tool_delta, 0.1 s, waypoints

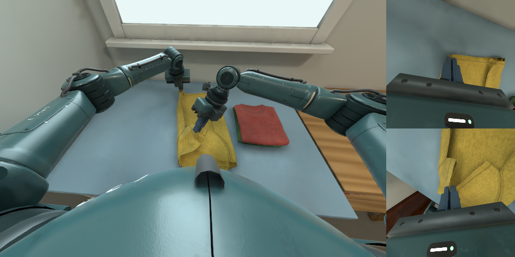R 16 384 299, -42 88 -22, 78 47 41, 3. L -66 405 600, 5 89 45, 100 -4 -2, 2. Base. Head 5 52. Camera 475, 0 79 62, 100 0 0

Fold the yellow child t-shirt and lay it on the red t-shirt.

R495508496500500499501 L501506500499501482498 B500500500
